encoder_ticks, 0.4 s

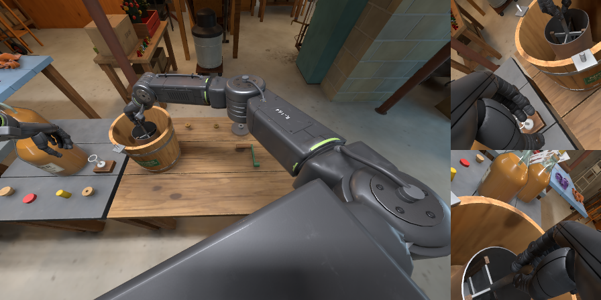R joints 82 6 -91 57 82 -43 2, 646 89 252, 7 5 -100, 64 77 8, 0, tips 12 33 103, 21 44 106, 4 41 104, -9 36 47, -18 35 43. L joints 108 58 -113 90 99 -59 5, 561 300 313, -22 8 -97, -88 42 23, 23, tips 13 -21 105, 18 -56 106, 4 -57 106, -11 -57 103, -23 -59 92. Torso joints 753. Base. Camera 118 -29 691, 50 -25 -83, -44 -90 0
2986,2115,1015,2697,2979,1563,2073,0,12,33,103,21,44,106,4,41,104,-9,36,47,-18,35,43,3282,2706,760,3073,3175,1379,2105,23,13,-21,105,18,-56,106,4,-57,106,-11,-57,103,-23,-59,92,753,0,0,2048

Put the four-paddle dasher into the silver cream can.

2980,2111,1014,2690,2978,1567,2069,0,12,34,103,21,43,105,4,41,103,-9,36,47,-18,34,44,3282,2705,760,3073,3175,1379,2105,23,13,-22,105,18,-56,106,3,-57,106,-11,-58,103,-24,-58,92,753,0,0,2048
